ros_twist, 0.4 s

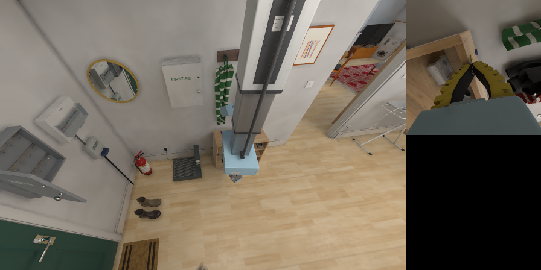R 609 31 624, 99 17 -1, 1 0 100, 0. Base. Camera -543 182 2142, 67 6 -74, 5 -100 -4

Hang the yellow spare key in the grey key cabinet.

twist: {linear: {x: 0.025, y: 0.005, z: 0.077}, angular: {x: 0.00, y: 0.00, z: 0.00}}
gripper: {position: 0.000}
cmd_vel: {linear: {x: 0.000, y: 0.000}, angular: {z: 0.000}}
